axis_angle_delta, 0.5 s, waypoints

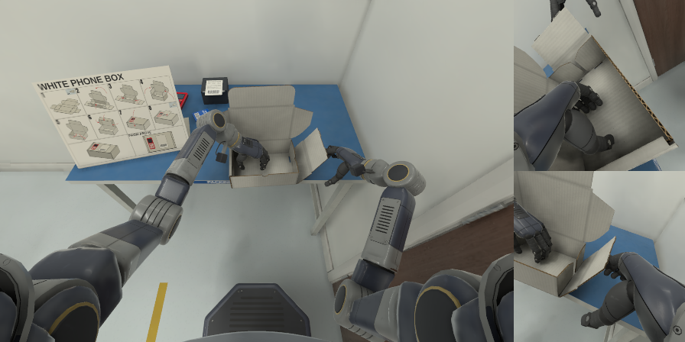R 501 -224 886, 14 45 -88, 98 8 20, 84, tips 15 -3 124, 21 97 125, 4 96 126, -13 97 121, -27 95 107. L 562 15 817, 1 -1 -100, -5 100 -1, 56, tips 15 -11 124, 21 -82 125, 4 -82 125, -13 -82 121, -28 -84 109. Base. Head 0 55. Camera 103 -1 1445, 57 0 -82, 0 -100 0

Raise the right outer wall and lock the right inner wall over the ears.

right position: 1.6 -0.9 1.2; rotation: -0.35 -0.19 0.92 22.2; gripper: 9.4; thumb: 0.0 -0.4 0.0; index: 0.0 0.7 0.0; middle: 0.0 0.5 0.0; ring: 0.0 0.4 0.0; little: -0.1 0.6 -0.3
left position: -0.3 0.1 -0.9; rotation: 0.79 0.61 0.05 1.0; gripper: 5.7; thumb: 0.1 0.0 0.1; index: -0.1 -0.1 0.0; middle: 0.1 0.0 0.0; ring: 0.0 0.0 0.0; little: 0.0 0.0 0.0
